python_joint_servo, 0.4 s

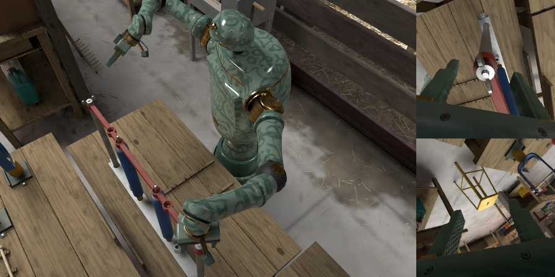R joints 125 62 -96 126 96 -95 129, 521 -270 531, 73 -5 -68, 41 83 39, 60. L joints 120 65 -89 57 147 -150 -55, 468 584 510, -1 1 -100, 95 -31 -1, 70. Torso joints 328. Base. Camera 567 871 1443, -23 -54 -81, -92 39 1
right.servo_j([2.186, 1.086, -1.680, 2.192, 1.672, -1.652, 2.256])
right.gripper.move(0.060)
left.servo_j([2.088, 1.141, -1.547, 1.002, 2.564, -2.614, -0.962])
left.gripper.move(0.070)
torso.move(0.328)
base.move(0.000, 0.000, 0.000)

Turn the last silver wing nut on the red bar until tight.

right.servo_j([2.188, 1.085, -1.680, 2.193, 1.675, -1.654, 2.258])
left.servo_j([2.378, 1.219, -1.817, 1.237, 2.725, -2.648, -0.785])
